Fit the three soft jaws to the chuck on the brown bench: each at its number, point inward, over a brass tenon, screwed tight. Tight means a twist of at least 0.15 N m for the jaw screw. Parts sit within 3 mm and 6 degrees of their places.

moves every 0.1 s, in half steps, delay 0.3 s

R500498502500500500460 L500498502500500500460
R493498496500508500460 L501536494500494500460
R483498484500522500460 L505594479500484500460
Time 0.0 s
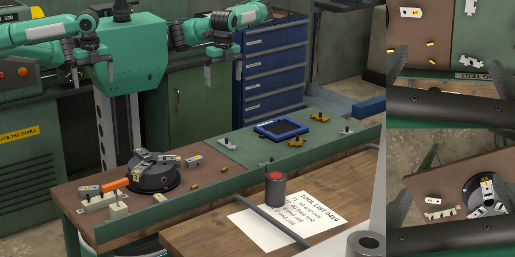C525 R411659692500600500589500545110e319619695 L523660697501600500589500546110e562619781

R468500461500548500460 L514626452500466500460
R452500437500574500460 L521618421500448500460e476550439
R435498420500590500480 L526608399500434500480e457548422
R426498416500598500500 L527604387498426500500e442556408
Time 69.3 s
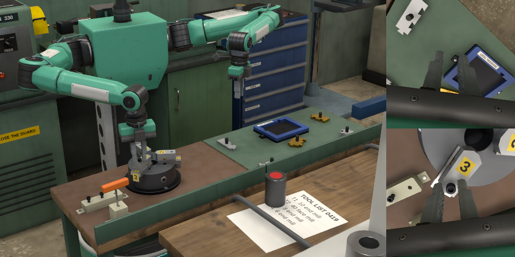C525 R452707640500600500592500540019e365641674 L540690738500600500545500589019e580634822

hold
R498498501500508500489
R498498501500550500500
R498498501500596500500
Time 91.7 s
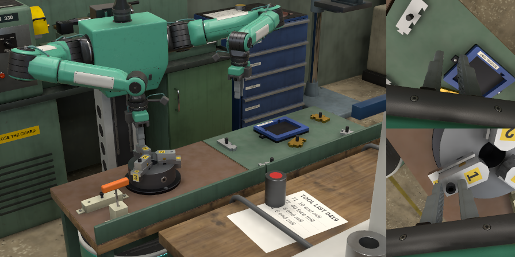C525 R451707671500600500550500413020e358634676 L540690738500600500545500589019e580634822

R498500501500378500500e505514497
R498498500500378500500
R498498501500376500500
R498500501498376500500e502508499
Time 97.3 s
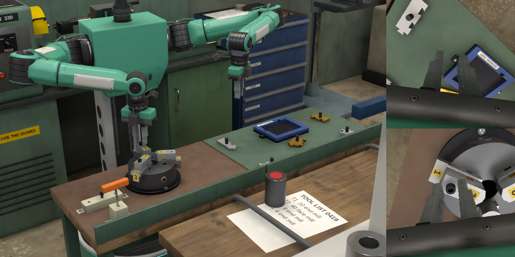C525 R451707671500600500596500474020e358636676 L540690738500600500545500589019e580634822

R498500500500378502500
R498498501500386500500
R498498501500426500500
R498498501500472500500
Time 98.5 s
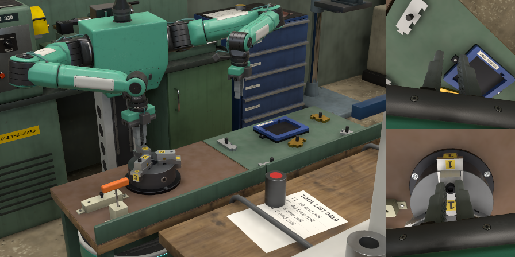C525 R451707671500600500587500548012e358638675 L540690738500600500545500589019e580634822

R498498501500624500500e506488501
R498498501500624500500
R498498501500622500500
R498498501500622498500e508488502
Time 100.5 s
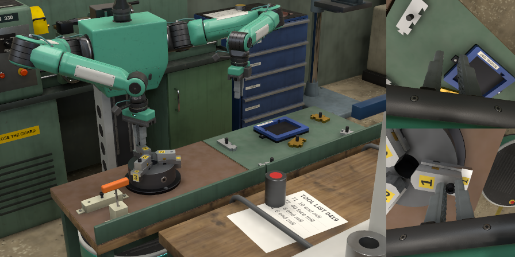C525 R450707670500600500434500575012e362622679 L540690738500600500545500589019e580634822

R498500501500386500500
R496500501500378500500
R496498501500378500500
R498498501498378500500e497518495
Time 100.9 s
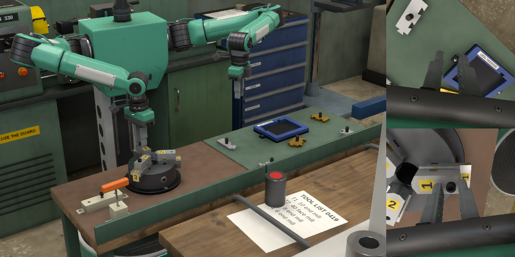C525 R451707671500600500417500556020e361624679 L540690738500600500545500589019e580634822

R498498501498378500500
R500498502500376500500
R498500501500376500500e499518496
R498498501500376500500
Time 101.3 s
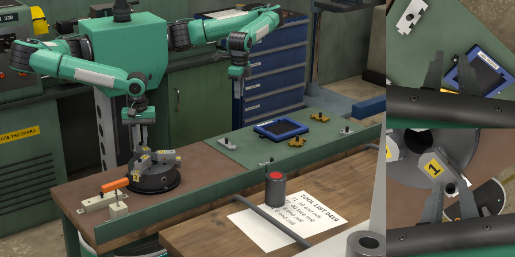C525 R451707671500600500402500482020e360627678 L540690738500600500545500589019e580634822

R498498501500378500500
R498498501500378500500e499518496
R498498501498376500500
R498500501500376500500
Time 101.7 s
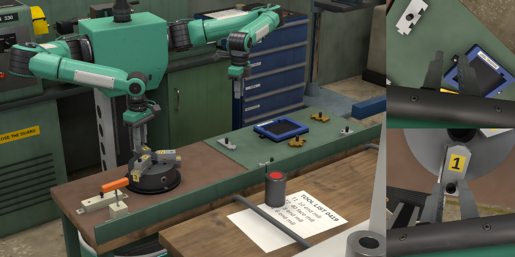C525 R451707671500600500453500412020e359630677 L540690738500600500545500589019e580634822

R498500501500378500500e503514497
R498498500500378500500
R498498501500376500500
R498500501500376500500e505514497
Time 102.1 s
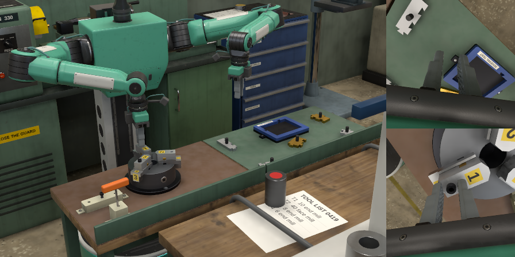C525 R451707671500600500550500413020e358634676 L540690738500600500545500589019e580634822

R498498501500376500500
R500496502498376500500
R498498501498376500500e500512498
R498500501500376500500
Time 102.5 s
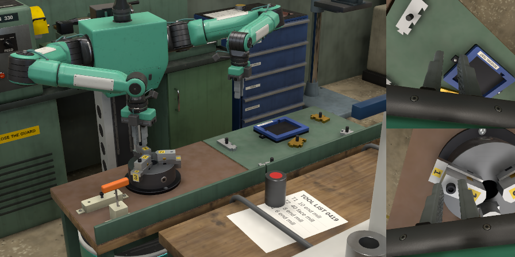C525 R451707670500600500599500485020e358637676 L540690738500600500545500589019e580634822

R498498501500378500500
R498498501500386500500e502506499
R498498501500428502500
R500498502500472500500
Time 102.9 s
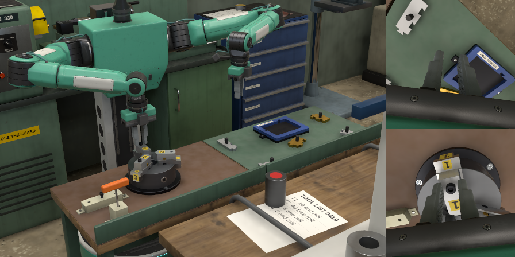C525 R451707671500600500573500568020e357640675 L540690738500600500545500589019e580634822

hold
hold
R498498501500550500489
R498498501500600500500
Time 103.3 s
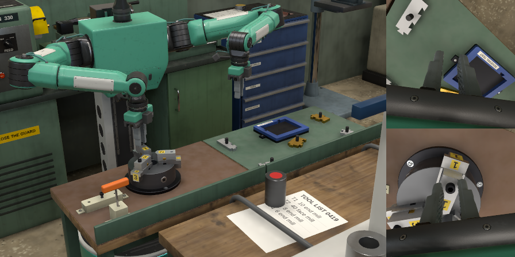C525 R451707671500600500547500588020e357639675 L540690738500600500545500589019e580634822

R498500501500622500500
R498500501500624500500e506488501
R498500501500624500500
R498500501500622500496
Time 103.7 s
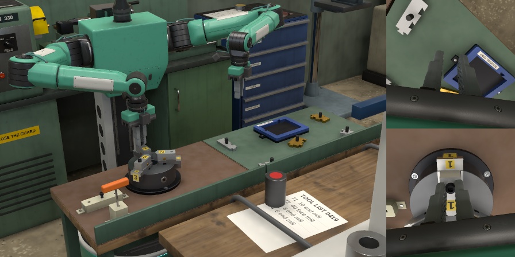C525 R451707671500600500581500558012e357639675 L540690738500600500545500589019e580634822

R498500501500622500500e506488501
R498500501500624500500
R498500501500624500500
R498500501500624500500
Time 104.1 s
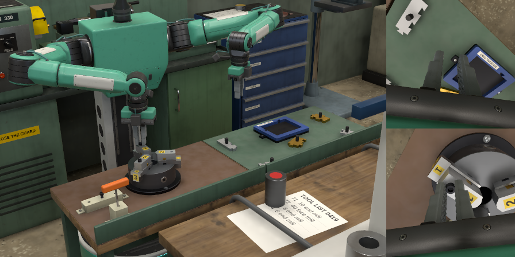C525 R451707671500600500592500462012e358636676 L540690738500600500545500589019e580634822

R498500501500624498500e506490501
R498500501500622498500
R498500501500622500500
R498500501500622500500e510486502
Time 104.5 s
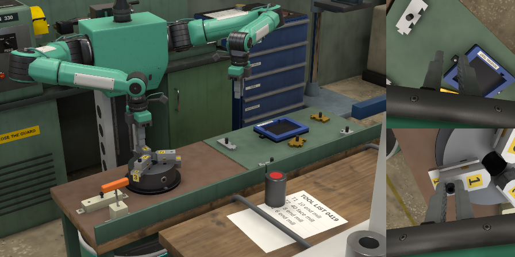C525 R451707671500600500527500404012e358634676 L540690738500600500545500589019e580634822

R498500501500624500500
R498500501500624500500
R498500501500624498500e507484504
R498500501500622498500
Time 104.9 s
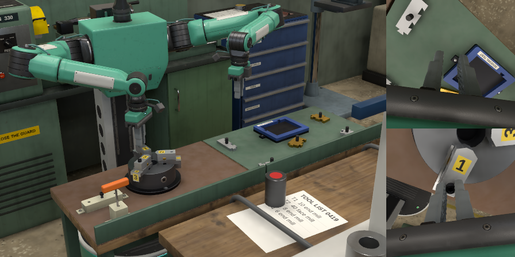C525 R451707671500600500442500419012e359631677 L540690738500600500545500589019e580634822

R498500501500624500500
R500498502502622500500
R500498502500622500500e511480505
R500498502500624500500
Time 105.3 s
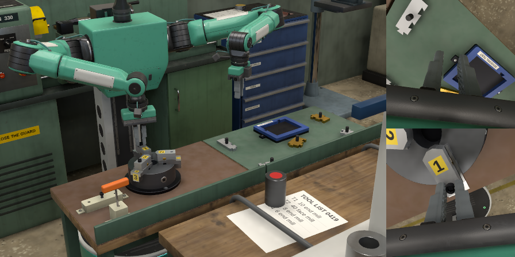C525 R450707671500600500400500495012e360627678 L540690738500600500545500589019e580634822

R500498502500624498500
R500498502500606498510e509482504
R500498502500524500508
R498498501500432500500
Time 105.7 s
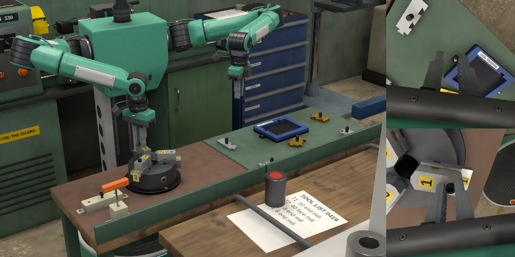C525 R450707671500600500434500575012e361623679 L540690738500600500545500589019e580634822

R496500501500386500500
R496500501500378500500e498524493
R498498501500376500500
R500498502498376500500
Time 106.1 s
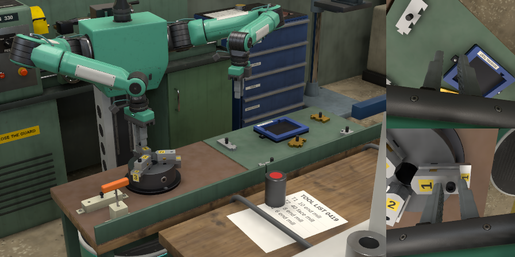C525 R451707671500600500418500557020e361624678 L540690738500600500545500589019e580634822

R498498501498378500500e497518495
R498500501500378500500
R498498500500378500500
R498498500500376500500e499516496
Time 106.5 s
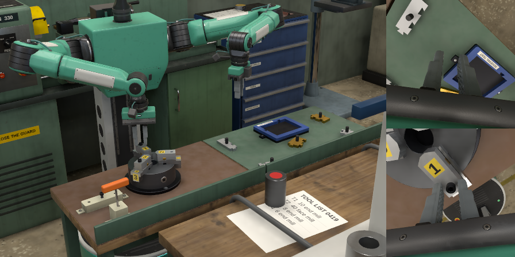C525 R451707671500600500404500471020e360628677 L540690738500600500545500589019e580634822

R498498501500376500500
R498498501498378500500
R498500501498378500500e503516497
R498500501500376500500
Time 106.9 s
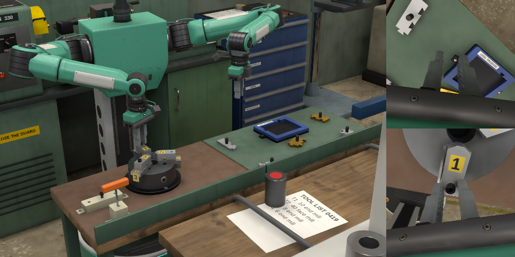C525 R451707671500600500463500407020e359632676 L540690738500600500545500589019e580634822

R498498501500376500500
R498498501500378500500e499512498
R498498501500378500500
R500498502500378502500
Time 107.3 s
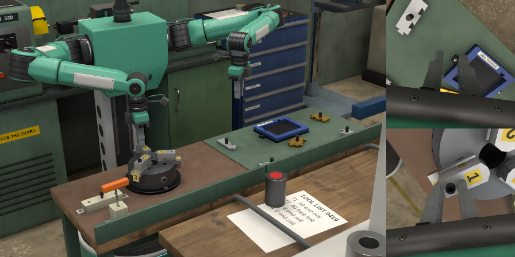C525 R451707671500600500550500413020e358635676 L540690738500600500545500589019e580634822

R498500501500376502500e505512497
R498498501500376500500
R498498501500378500500
R498500501500378500500e502508499
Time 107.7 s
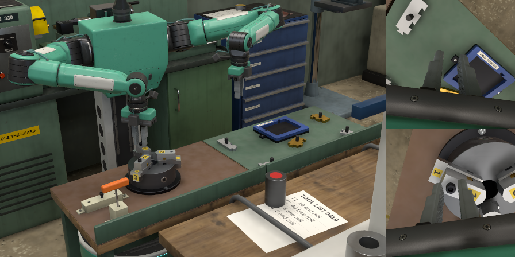C525 R451707671500600500599500485020e358637675 L540690738500600500545500589019e580634822

R498498501500376500500
R500498502500386500500
R500498502500426500500
hold
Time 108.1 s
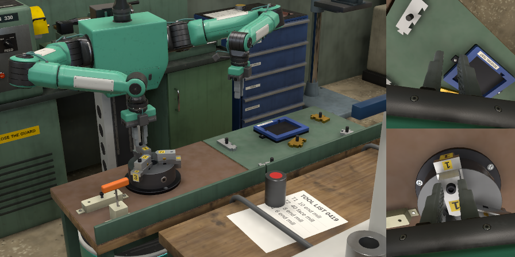C525 R450707671500600500573500568020e358639675 L540690738500600500545500589019e580634822

hold
hold
R498498501498548500480
R498498501498596500500e504492501
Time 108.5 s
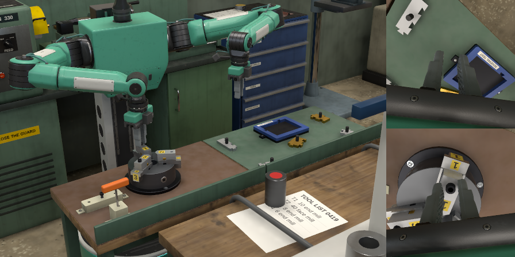C525 R451707671500600500548500588020e358640675 L540690738500600500545500589019e580634822

R498498501500616498500
R498498501500618498500e504490501
R498498501500620498500
R498498501500618498500
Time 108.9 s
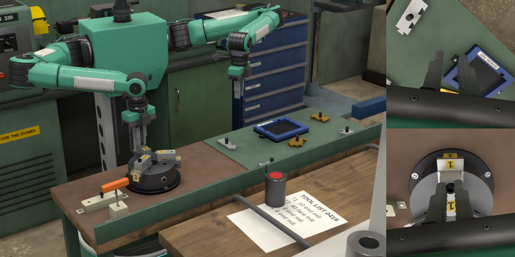C525 R451707671500600500586500550011e358639675 L540690738500600500545500589019e580634822

R498498501500616498500e506490501
R498498501500618498500
R498498501500620498500
R498498501500620498500e506490501
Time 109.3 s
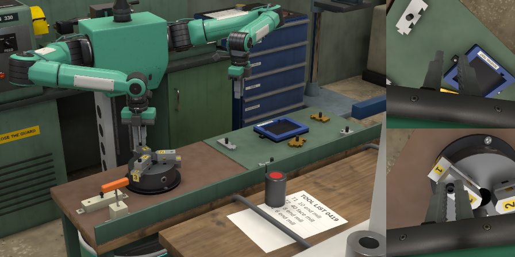C525 R451708671500600500594500467011e358637676 L540690738500600500545500589019e580634822

R498498501500618498500
R498498501500616500500
R498498501500618500500e506490501
R498498501500618500500
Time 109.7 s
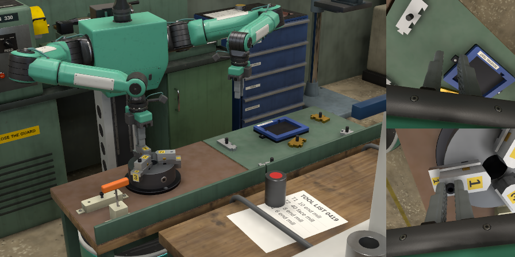C525 R451708671500600500536500407011e358634676 L540690738500600500545500589019e580634822

R498498501500618500500e508486502
R498498501500620498500
R498498501500618498500
R498498501500618500500e507484504
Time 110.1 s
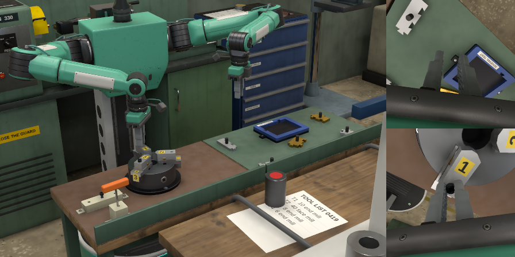C525 R451708671500600500452500412011e359631677 L540690738500600500545500589019e580634822

R498498501500618500500
R498498501500618498500
R500498502500618498500e509482504
R500498502500616498500
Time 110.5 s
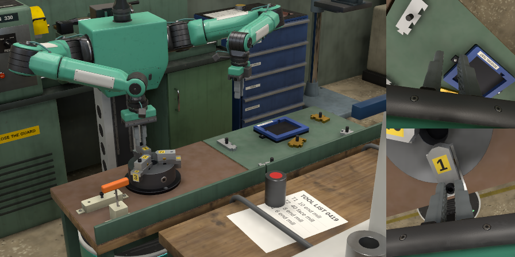C525 R450708671500600500402500479011e360628677 L540690738500600500545500589019e580634822

R500498502500602498500
R498498501500582498500
R498498501500558498500
R498498501500538500500
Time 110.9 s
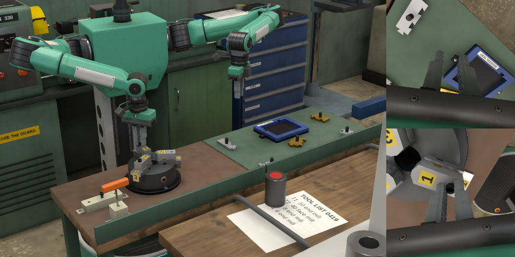C525 R450708671500600500418500557011e361624678 L540690738500600500545500589019e580634822

R498498501500520500500
hold
hold
R498498501500502500512
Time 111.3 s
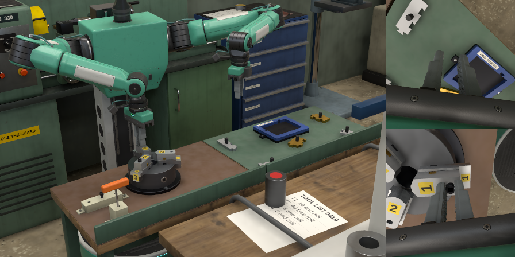C525 R451708671500600500438500579011e361623679 L540690738500600500545500589019e580634822

hold
hold
hold
hold
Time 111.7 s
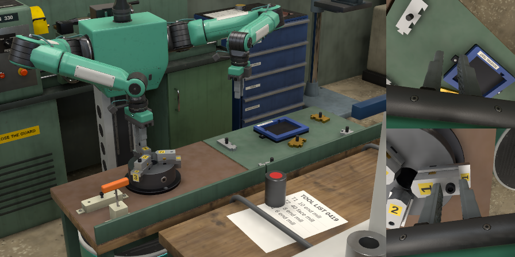C525 R450708671500600500439500579023e361623679 L540690738500600500545500589019e580634822

R498490501
R498480501
R498472501
R498472501500498500500
R495482495500486500500
R489492485500472500503e496502499
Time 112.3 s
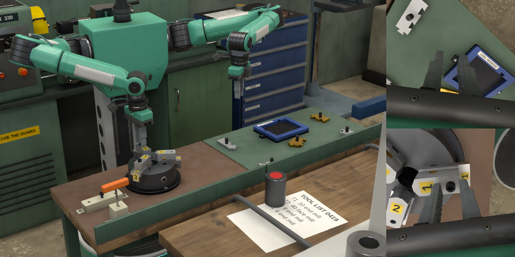C525 R450705671500600500439500579023e361622679 L540690738500600500545500589019e580634822

R479498468500446500500e486512497
R470498454500422500500e479524495
R466500444500408500500e477528494
R465500442498400500500
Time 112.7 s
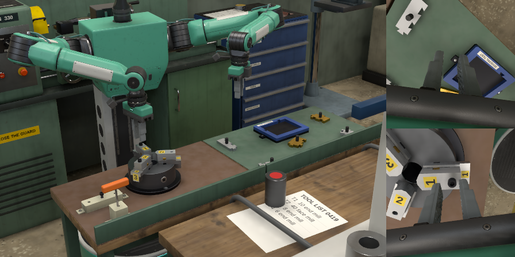C525 R449702668500600500428500570026e358622679 L540690738500600500545500589019e580634822

R465498442498398500500
R463498442500398500500
R465498442498400500500
R465500442498398500500e490520498
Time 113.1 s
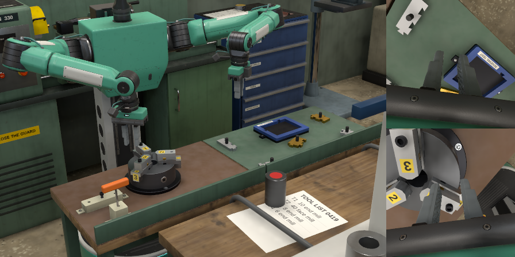C525 R443702656500600500400500509026e352628678 L540690738500600500545500589019e580634822

R465506442498398500500e495518497
R465512442498398501500
R465524442498398501500
R465534442500398500500
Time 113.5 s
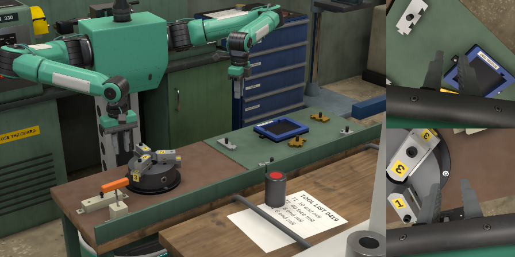C525 R435702643500600500421500439026e349632678 L540690738500600500545500589019e580634822

R465540442500398500500
R465542442498400500500
R471540450498412500500e510530494
R476536461498430500500e512524495
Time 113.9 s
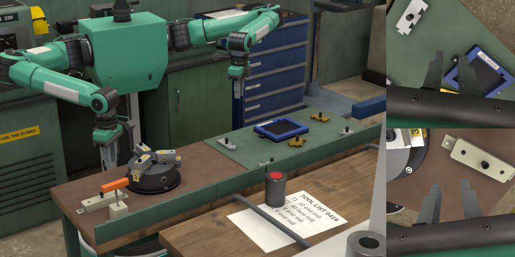C525 R429707632500600500474500403026e348638677 L540690738500600500545500589019e580634822

R485526478498456500500e512518495
R492518490500478500500e511512497
hold
R500500502
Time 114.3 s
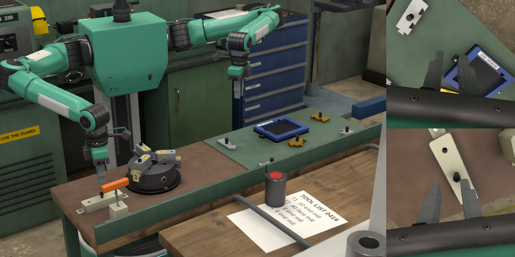C525 R423717620500600500540500408026e348645676 L540690738500600500545500589019e580634822

hold
hold
hold
hold
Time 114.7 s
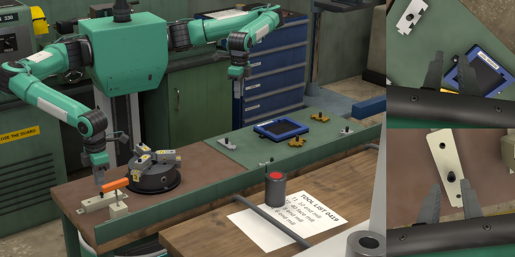C525 R422719620500600500545500411026e349645676 L540690738500600500545500589019e580634822

hold
R501496502
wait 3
R500510502
R500520500
R500526500
R502524500
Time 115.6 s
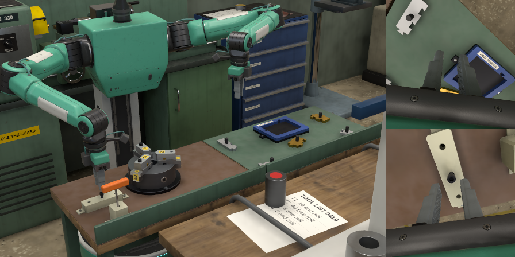C525 R423718620500600500545500411026e349645676 L540690738500600500545500589019e580634822

R500520502
R500514502
R498508501
R498504501
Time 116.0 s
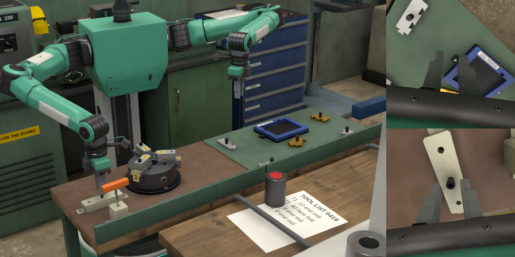C525 R423724619500600500545500411026e350648675 L540690738500600500545500589019e580634822

hold
hold
R500498502500500500483
hold
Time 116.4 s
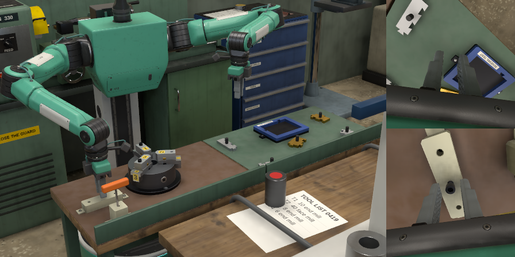C525 R423726619500600500545500411026e350649675 L540690738500600500545500589019e580634822

hold
hold
hold
R500498502500500500496
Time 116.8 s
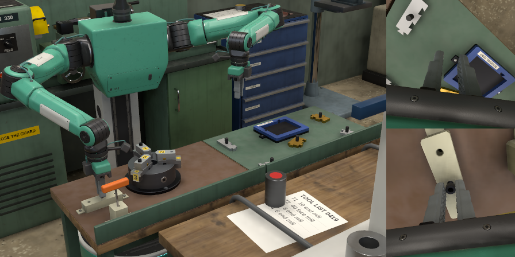C525 R423726619500600500545500411012e350649675 L540690738500600500545500589019e580634822

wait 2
R499480504
R499460504
R503430505498494500500
R514406512500484500500
R536392529500462500500
R559396545500438500500e533454500
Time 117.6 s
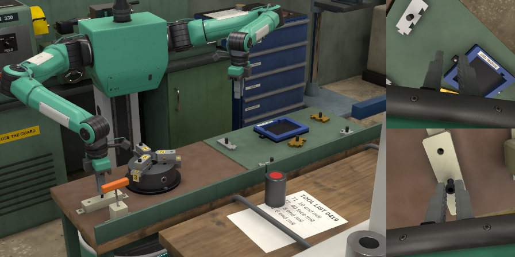C525 R423721620500600500545500411012e349646676 L540690738500600500545500589019e580634822

R577416556500418502500e550458498
R586440562500408502500
R592468563500402500500
R593488566500400500500
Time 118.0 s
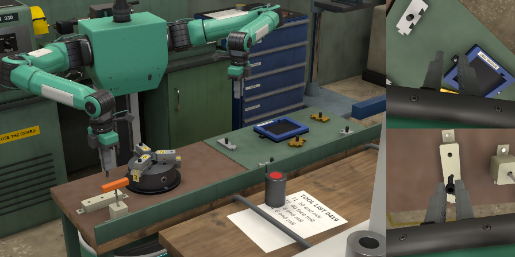C525 R432700626500600500572500431012e354636676 L540690738500600500545500589019e580634822

R591500565500402500500
R589500565500402500500
R590500563500402500500e576504500
R588504562500406500500e578506502
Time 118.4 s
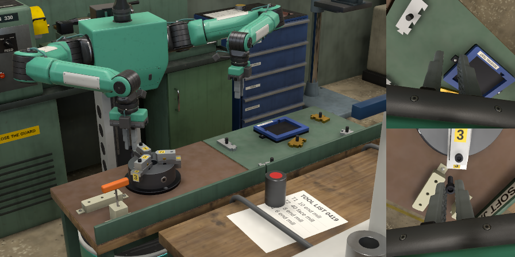C525 R452694639500600500600500496012e367635675 L540690738500600500545500589019e580634822

R575506555500418498500e571508503
R558508543500436498500
R533504525500460498500
R514502512500482500500
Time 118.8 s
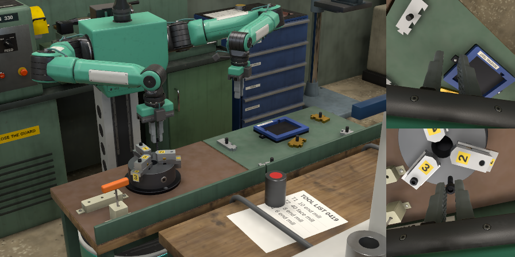C525 R471695653499600500579500561012e381636676 L540690738500600500545500589019e580634822

hold
hold
hold
hold
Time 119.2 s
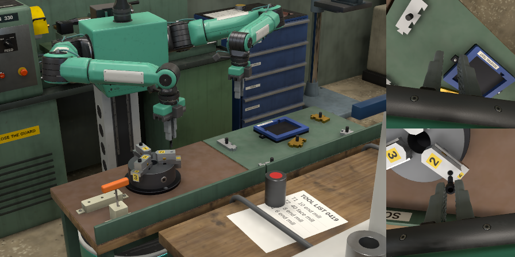C525 R478696657500600500561500579012e386637676 L540690738500600500545500589019e580634822

hold
hold
R494500501
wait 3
R498508501
